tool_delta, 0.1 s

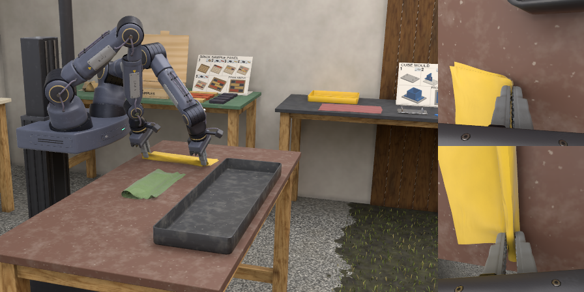R -291 590 2146, 16 91 38, -35 41 -84, 11. L -52 593 2045, 16 91 39, -34 42 -84, 2. Base. Camera 618, 0 25 97, 100 -1 0

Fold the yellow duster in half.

R501499501500500500494 L501499500500500500498 B500500500
